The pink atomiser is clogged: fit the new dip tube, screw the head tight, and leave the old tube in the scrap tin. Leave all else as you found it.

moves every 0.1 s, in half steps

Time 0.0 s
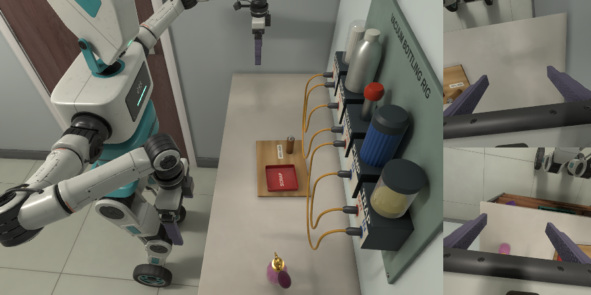C547 R459685360500600500512500599128e391625330 L524687552500600500512500599128e454630577

hold
B502500494
B509500479
L501500497 B516499461
R503502496 L504502495 B520499450
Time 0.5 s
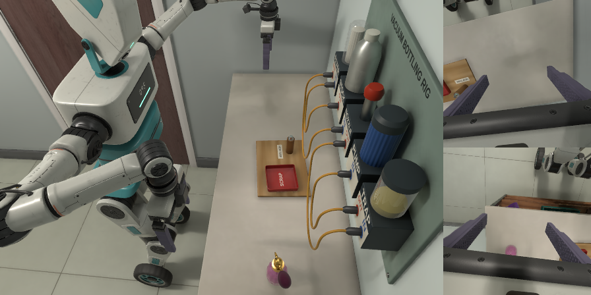C547 R455685354500600500520500598128e386625329 L536687539500600499520500598128e464630572

L504500495 B520499450
R497500499 B516500461
B508500480
R500498503 L498500504
L496500505
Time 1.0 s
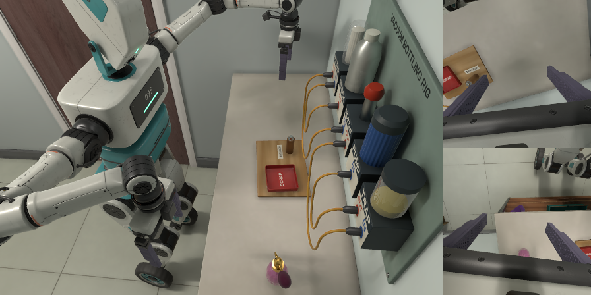C547 R450685347500600500530500596128e377626329 L548687524500600500529500596128e484630561

hold
hold
hold
hold
R509510498501502494500
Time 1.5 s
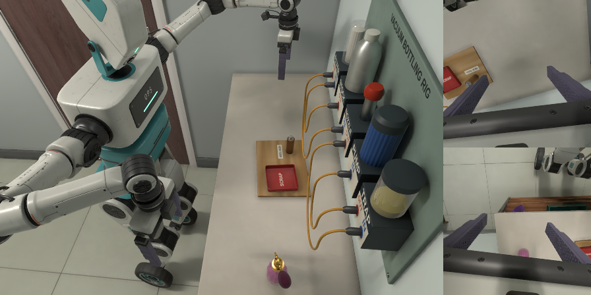C547 R450685347500600500529500596128e377625329 L547687524500600500529500596128e483630561

R520522497502502489500
R535538497503504480500
R551552495504508469460
R564566492507510460460
R573574491508510454460
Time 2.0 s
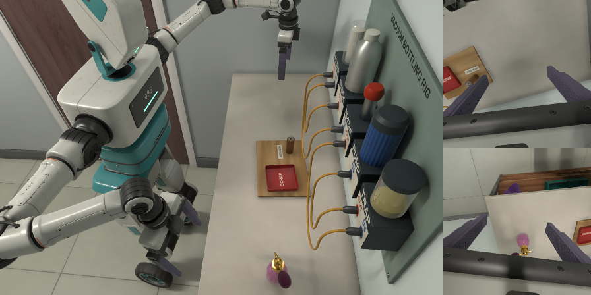C547 R463699345527596504534486593128e373641325 L547687524500600500529500596128e483630561

R578574491505506454500
R581572495501502452461e477632512
R582572499494494452500e478616521
R582568499486488451500
R584562502475484449500
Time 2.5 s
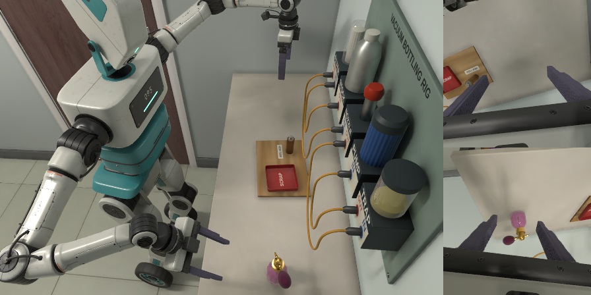C547 R485719344566575503521478595085e368673328 L548687524500600500529500596128e483630561

R581560505469482451500
R572550506469482456500e499596543
R559542506471486462500
R542530503477492472500
R526520501485494484500
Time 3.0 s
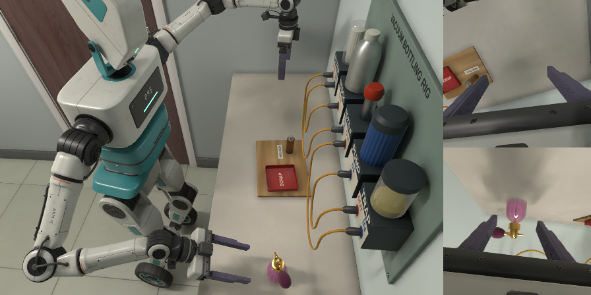C547 R501730346587549497504498600085e368696339 L547687524500600500529500596128e483630561

R512512499492498493500
hold
R500500500
hold
R502502499
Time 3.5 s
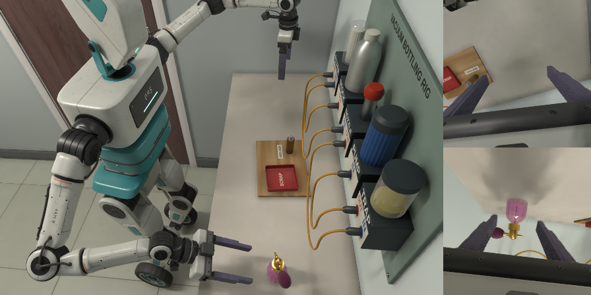C547 R502731346588547497504500600085e368698340 L548687524500600500529500596128e483630561

R506504498
R513508498
R526514498
R538522497
R551528495e549512499
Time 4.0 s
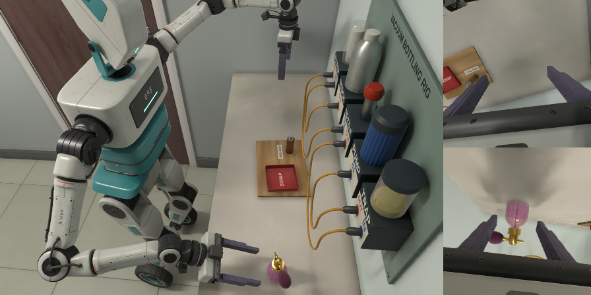C547 R509735345588547497504500600085e373702341 L547687524500600500529500596128e483630561

R556532495e556512498
R556530495e556514501
R550528497e552506499
R540522497
R529516498
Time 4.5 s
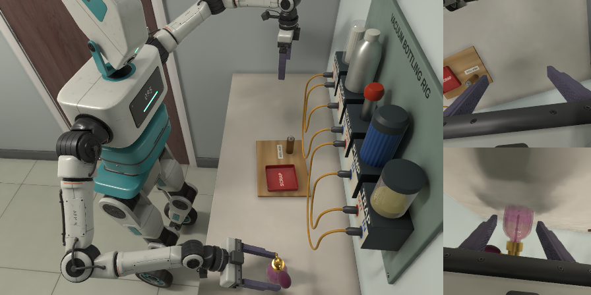C547 R522742344588547497504500600085e388704341 L548687524500600500529500596128e483630561

R517510500
R510506500
hold
hold
R500500500500500500460
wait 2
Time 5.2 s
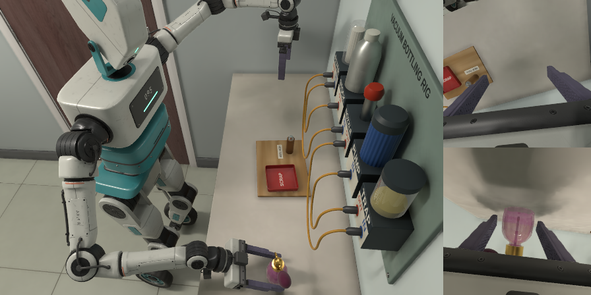C547 R525743344588547497504500600085e390705342 L548687524500600500529500596128e483630561

hold
hold
hold
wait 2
R500496500 L496502491500510500500
R500492500 L490506477500522500500
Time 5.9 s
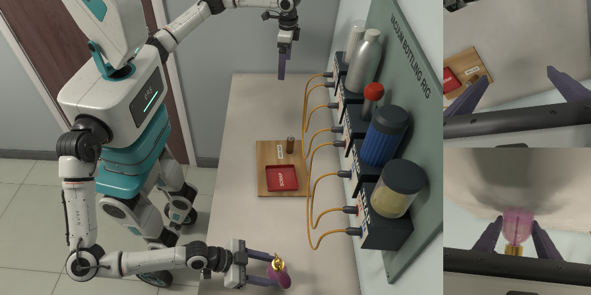C547 R525743344588547497504500600060e390705342 L547687524500600500530500595128e483630561

R500484503 L482510459501538502500
R499478508499498498500 L475512444501554502500
R494478519500494500500 L468516427501572502500
R492480533500492500500 L462520416500584503460e516496475
R489486548500490500500 L460520410500588503460e519494468
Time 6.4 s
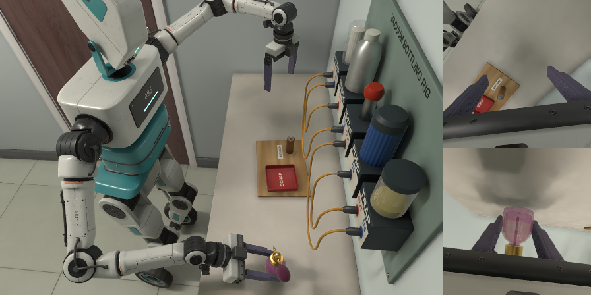C547 R524739348588548500500500600060e390703340 L540691507499600501578500563128e486630557

R485494561500488503500 L460520410500588503460e521498464
R485498566500486503500 L460520410500588503500e525502459
R484498569500484500500 L462522409498588504500e525502454
R484498569500484500500 L461520407498588504460e525502449
R484498569500484500500e501494494 L461520407498588504462e525506444
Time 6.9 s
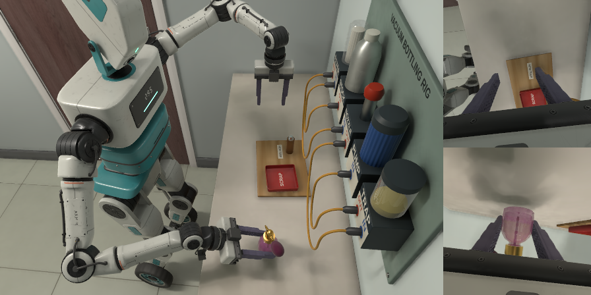C547 R520738366586550511487500599060e388703341 L529697481498600503599503483069e493630545

R484498569500484500500e503488490 L463520407497588502500e525508439
R483498568500484500500e504494495 L467520410497586502500e522508436
R483498570502484499500e501502502 L471520407497584502500e520510430
R483498570502484499500 L474518405497584502500e518514424
R484498569500484497500 L478518404496584501500e514514422
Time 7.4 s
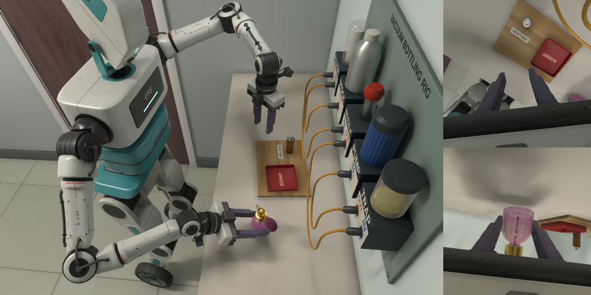C547 R515738385584550524473500596060e389703340 L520702456497600503555504417050e499633525

R484498569500486497500 L478518404496582501500e509516421
R484500562500488497500 L478518404496582501500e503516418
R485502554502488499500 L480516403496582501500
R489504538502490499500 L480516403496584498500
R494508525500494497500 L480518403496584498500
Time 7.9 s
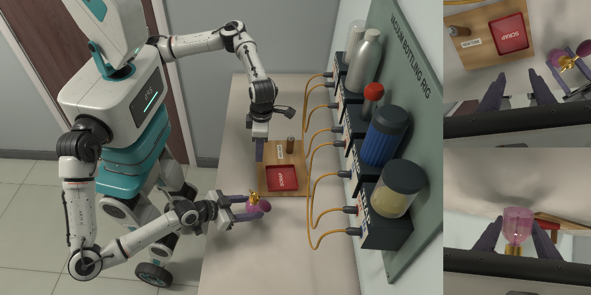C547 R511739401581548533462500592060e390706343 L515707429498600502479501402050e499638501

R497512512 L478518404497582500500e479518408
R499514506 L479518406497580500500e471516412
R500512500 L482514416496572498500e471518424
R500510500 L486512431496560498500e472518436
R500506500500498500500 L491508452497542500500e476510451
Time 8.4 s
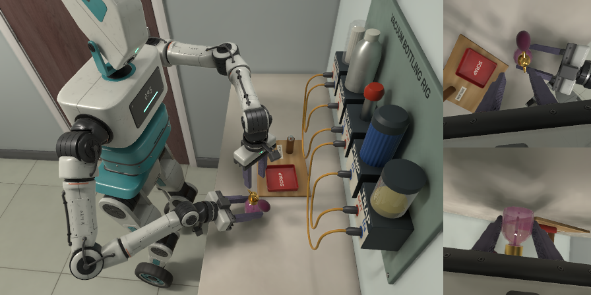C547 R511743402581547534461500592060e390708344 L510711407499600501425500434050e492643478

R500504500 L494506469499526498500
L498502487499512498500
hold
hold
hold
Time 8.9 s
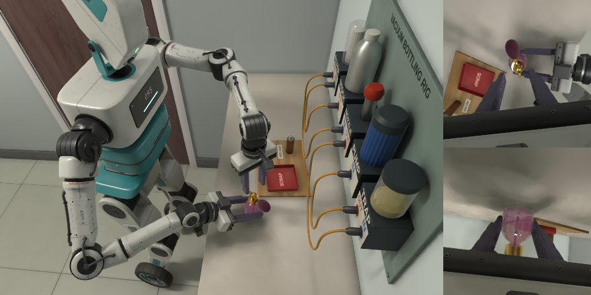C547 R511743402581547535460500592060e390707344 L509712401500600500414500448050e490644474

L499512498500504500500
L499528498500506500500
L499550498500506500500
L500564497500506500500
L499564498
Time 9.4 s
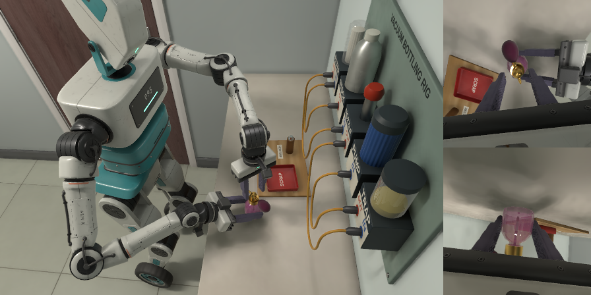C547 R511743402581547535460500592060e390707344 L508722401500600500412500452050e490650473

L500554500
L500536500
L500520500
hold
hold
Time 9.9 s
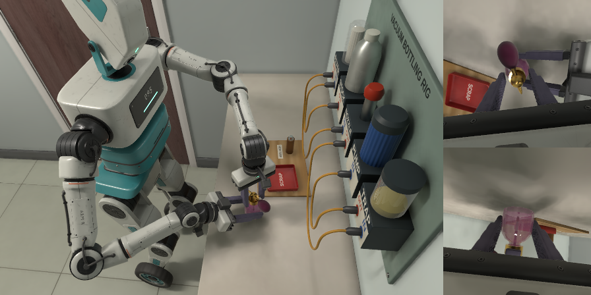C547 R511743402581547535460500592060e390707344 L508731401500600500412500453050e490655473

hold
L500500500500500500472
hold
hold
hold
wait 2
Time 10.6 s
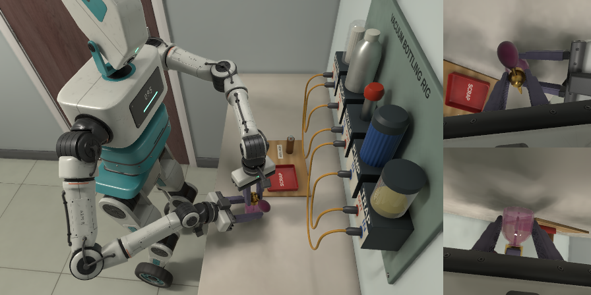C547 R511743402581547535460500592060e390707344 L508731401500600500412500453034e490655473

hold
hold
L500500500500486500500
L500500500500468500500e500492500
L500500497500448500500
L500500497500432500500
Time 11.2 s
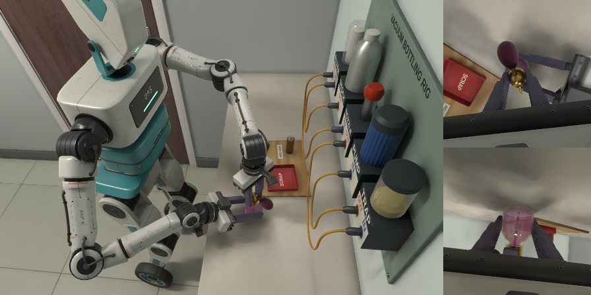C547 R511743402581547535460500592060e390707344 L508731401500600500429500429034e490654473

L500500500499414498500
Re497502500 L500500500499402498500e501492502
L500500500500398500500
L500500500500398500500
L500500500500398500500
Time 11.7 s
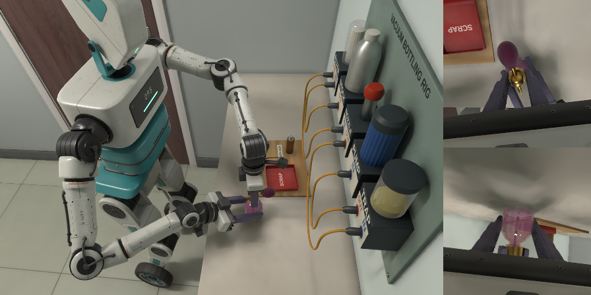C547 R511743402581547535460500592060e390707344 L508731401500600500513500401034e490653473

Re500500500 L500500500500396500500e498492497
L500500500502396499500
L500500500502396499500
L500500500500396500500
L500500500500398500500e499492498
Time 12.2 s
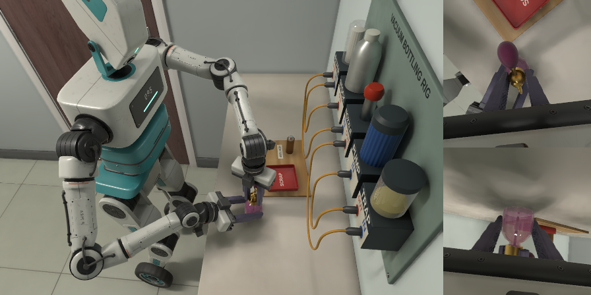C547 R511743402581547535460500592060e390707344 L508731401500600500590500456034e490653473

L500500500500398500500
L500500500502396499500
L500500500500396500500e499496496
L500500500500398500500
L500500500500398500500
